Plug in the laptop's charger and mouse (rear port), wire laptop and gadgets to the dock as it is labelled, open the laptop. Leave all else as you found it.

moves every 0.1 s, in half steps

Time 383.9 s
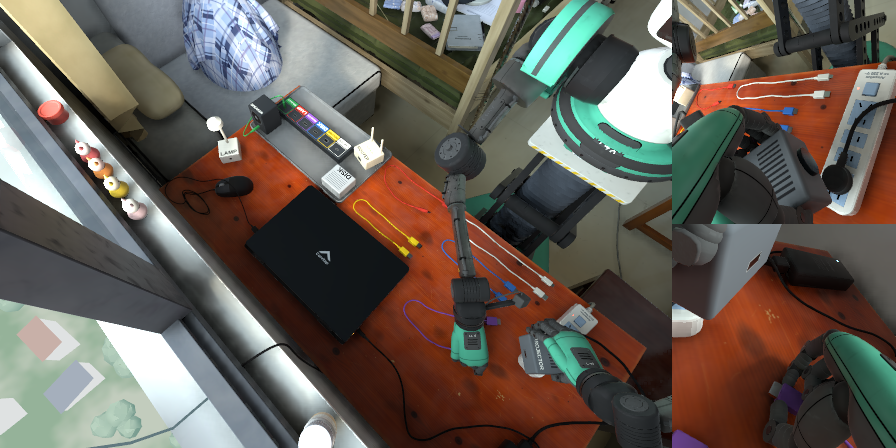C566 R576719261518598498501498400007t519531607i518561609m507545562r490543555l478542550e569672370 L606688259498600500497499400069t516494624i521410626m504410625r487410622l472408608e678634264

R500498500t500519490i504481488m500500501l500500501
R499498502t500521488i504479486 Ll499502501
hold
Ri504479486
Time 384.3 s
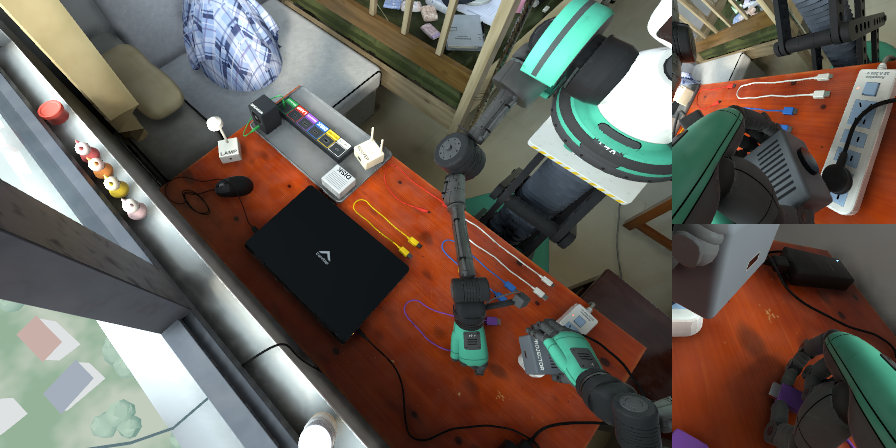C566 R576718261518598498501498400007t518531607i519561609m507545563r490543555l478542551e569672370 L606688259498600500497500400069t516494624i521410626m504410625r487410622l472408608e678634264

hold
hold
Rt502519490i504480487
Rt501513493i503485491 Ll500501500
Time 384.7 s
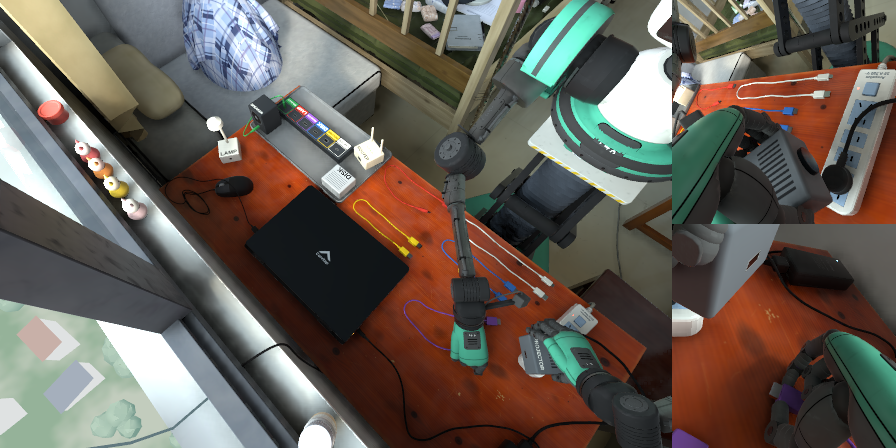C566 R576718261518598498501498400007t518531607i518561609m507545563r490543555l478542551e569672370 L606688259498600500497500400069t516494624i521410626m504410625r487410622l472408608e678634264

Rt500505498i501494497
Rt500499500i499500500
Ri498501500
Rt500498500i499502500
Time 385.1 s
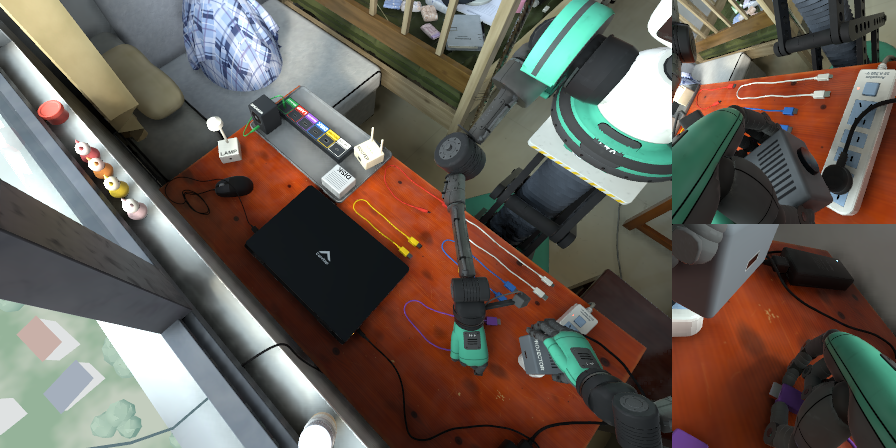C566 R576718261518598498501498400009t518530607i518562609m507545563r490543555l478542551e569672370 L606688259498600500497500400069t517494624i521410626m504410625r487411622l472408608e678634264

Rt500497500i500502500
Rt499494499i499506499m500500501r500499501l500500501
Rt499493500i499508499m500499505r500498504l501498503
Rt499497500i499506499m500499506r500497505l501497504
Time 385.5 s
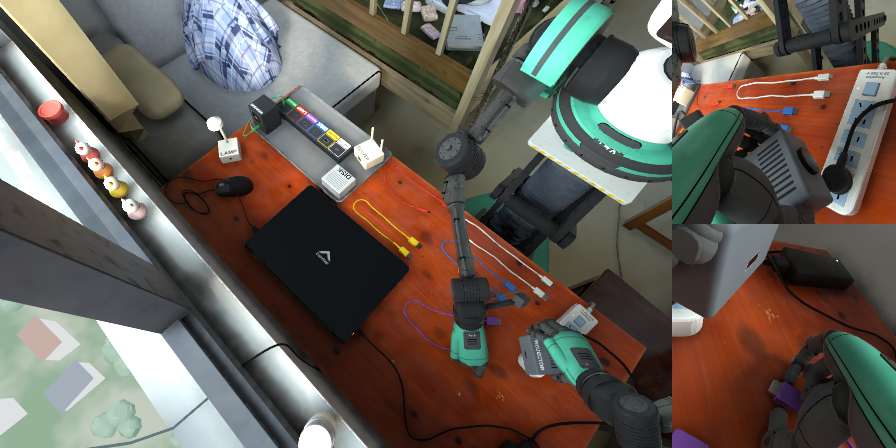C566 R576718261518598498501498400019t517523607i517569608m507544566r490542558l478541553e569672370 L606688259498600500497500400069t517494624i521410626m504410625r487411622l472408608e678634264

Ri500502499m500500506r500498506l501499503
Rm500500506l500500502
Rm500499505l500500502
Rt500500499r500500502
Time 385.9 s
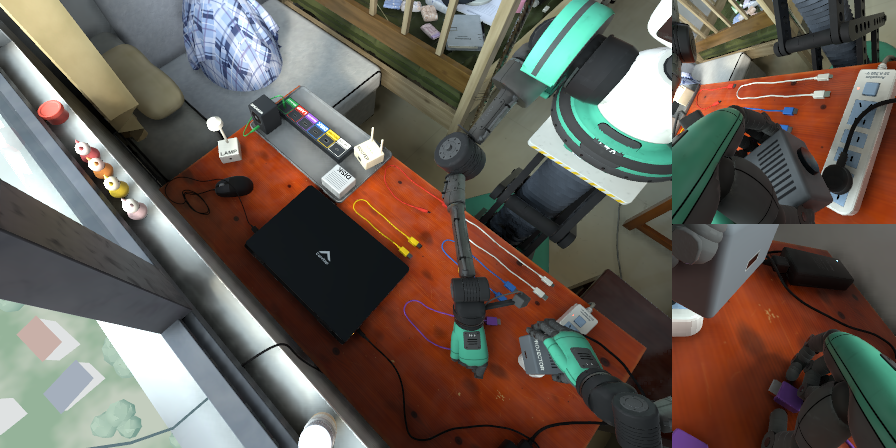C566 R576718261518598498501498400018t517524607i517570607m507543573r490540563l478540556e569672370 L606688259498600500497500400069t517494624i521410626m504410625r487411622l472408608e678634264

Rr500500502l501500502
Rr500500502
Rr500500502l501500502
Lt501439479m501518497l500501500
R499500502501500498500
R496500501501506490500l500500501
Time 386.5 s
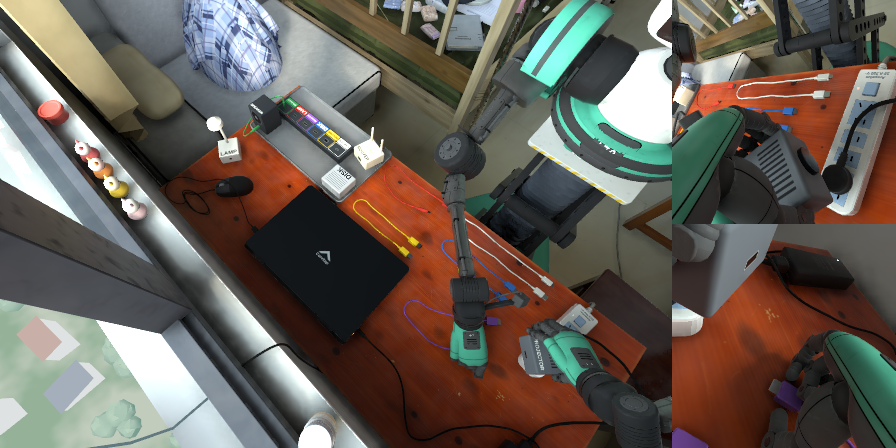C566 R576719261519598498500498400018t517524606i517570607m507543574r490540566l479539559e569672370 L606688259498600500497500400069t516495624i521410626m504410625r487411622l472408608e678634264

R489502501502510480500
R485504502502514473500
R484504503500514473500
R491504503499510483500
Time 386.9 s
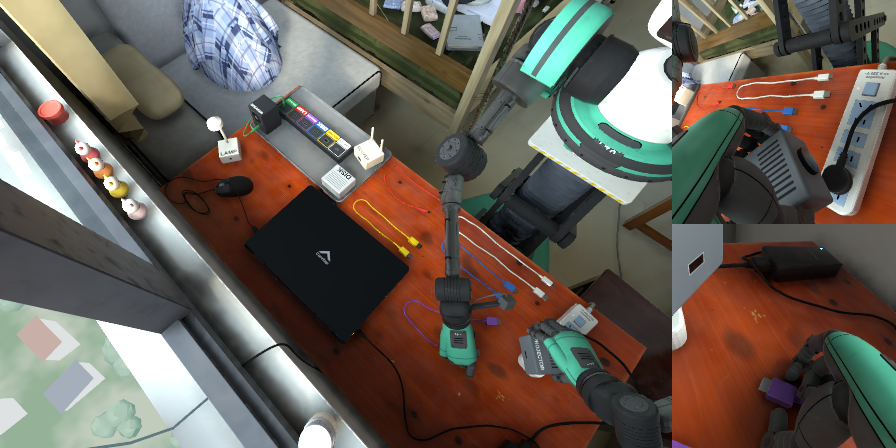C566 R574719261536593497491500400018t518524606i517570607m507543574r490540566l478539559e569673370 L606688259498600500497499400069t516495624i521410626m504410625r487411622l472408608e678634264

R495506503t499500501
R499508502
R500510500i499500501
hold
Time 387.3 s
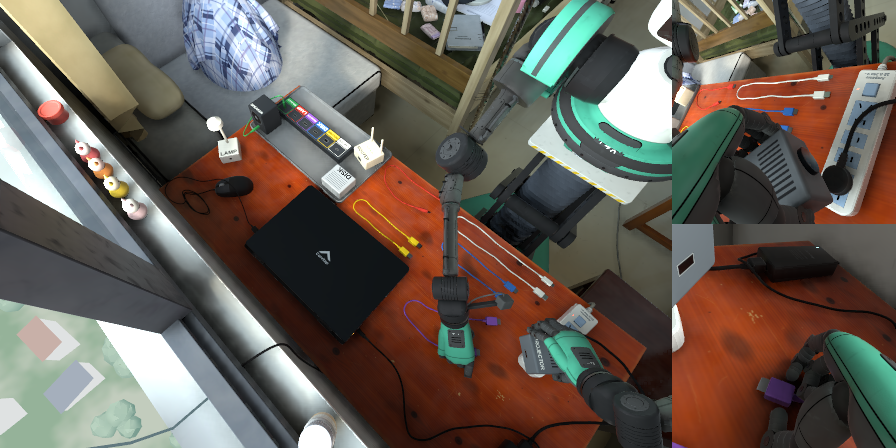C566 R574719261537593496490500401018t518524606i517569607m507543574r490540566l478539559e570673370 L606688259498600499497499400069t516495624i521410626m504410625r487411622l472408608e678634264

Rt498500501
Rt498500501
R499510502
Ri500501501
R499508502i499501501
R501506503t497500501
R501504504502498501500
R501502504i499502501
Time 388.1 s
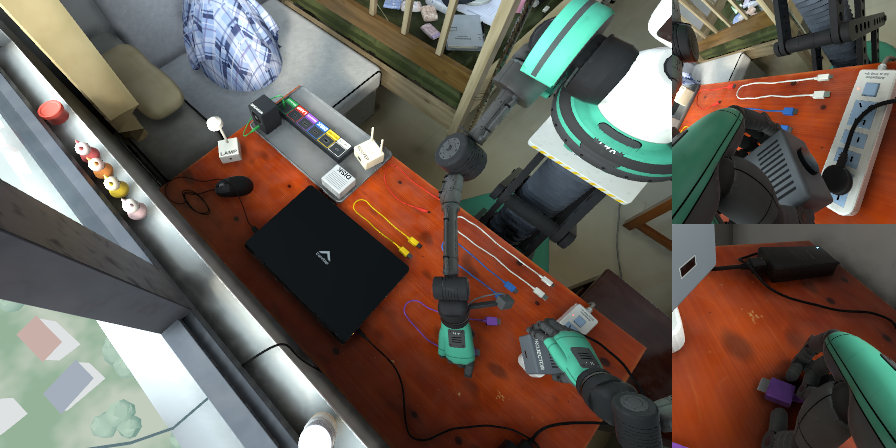C566 R574719261537593497490500400017t517524606i517570608m507543574r490540566l478539559e569673370 L606688259498600500497499400069t516495624i521410626m504410625r487411622l472408608e678634264

Rt498499501
R499502502
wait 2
R499502502502498501500t501505500i501495500
R499504502
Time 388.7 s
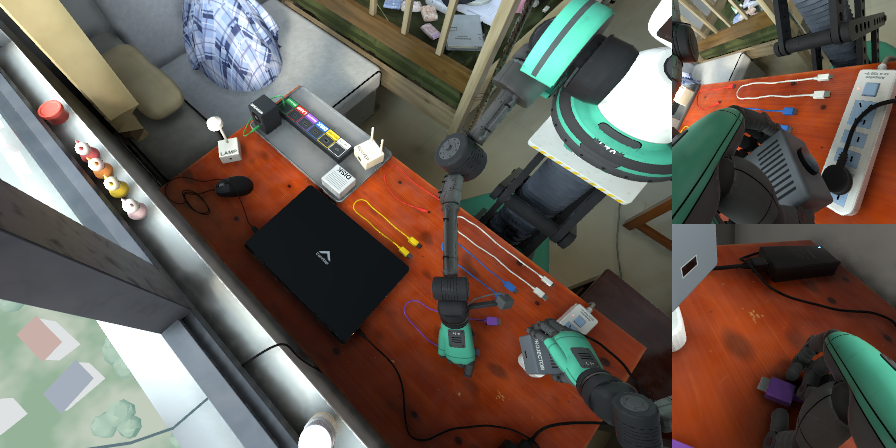C566 R574718261537593498491501400017t516525607i517570608m507543574r490540566l478539559e569673370 L606688259498600500497499400069t516495624i521410626m504410625r487411622l472408608e678634264

R501504503502498501500i501495500
Ri501495500
Ri500495500
Rt500501500i500495500
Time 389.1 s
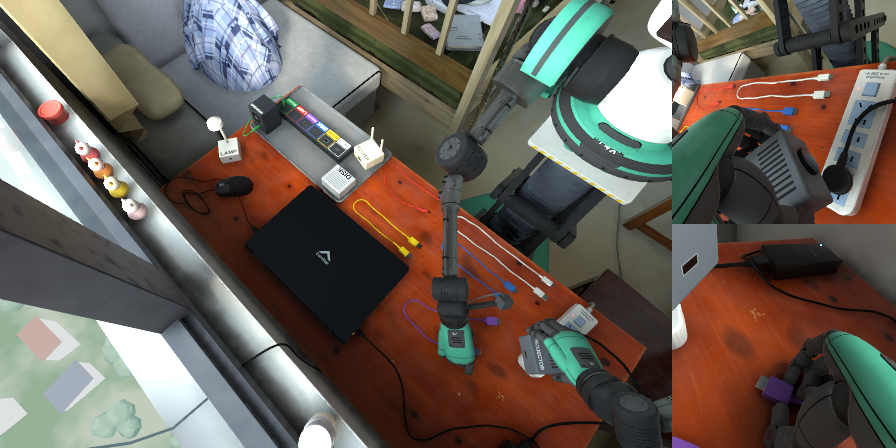C566 R574719262537593499492502400009t517529607i518563608m507543574r490540566l478539559e569672370 L606688259498600500497499400069t516495624i521410626m504410625r487411622l472408608e678634264

R500502500i499500500
Rt501505497i501494497m500500499r500500499l500500499
R500500500t501512494i502488494m500500497r500500497l500500497
R500482500t502514493i503486492l501500497 Lt500439479
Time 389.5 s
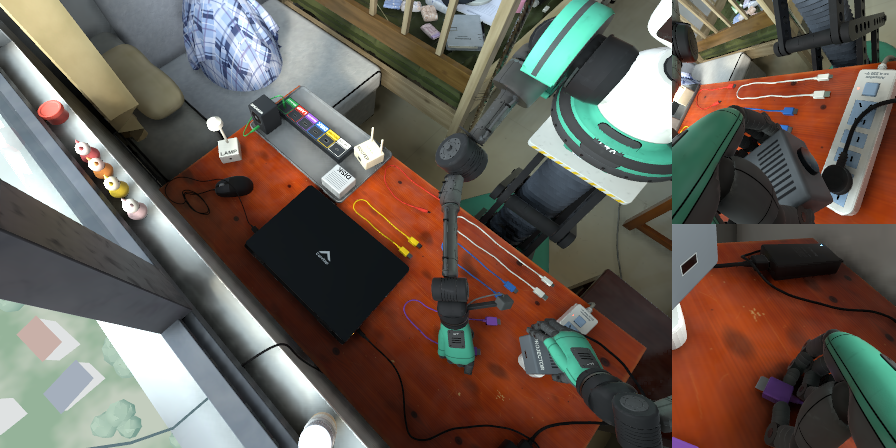C566 R574719261537593499492502400007t517530606i518562607m507543572r490540565l478540558e569672369 L606688259498600500497500400069t516494624i521410626m504410625r487411622l472408608e678634264

R500458500t501509496i502490495m500500497r500500497
R499432497501496498500t500506497i501493496m500500497r500500497l501501498
R497418495501492498500m500500497l501501498
R500414492501488498500t500505497m500500497r500500497l500500498
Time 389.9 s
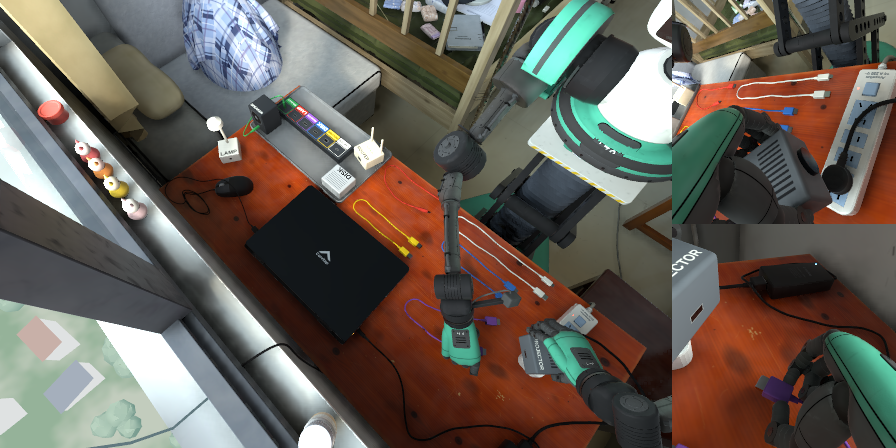C566 R573707261538593500494502400007t518531606i518562608m507543568r490540561l479540555e567668368 L606688259498600500497500400069t516495624i521410626m504410625r487410622l472408608e678634264

R505418489503484499500m500500497l500500498
R516438488503484499500m500500497r500501497l500500498
R524462489503488499500
R519484493501492498500m500501498r500501498l500501498
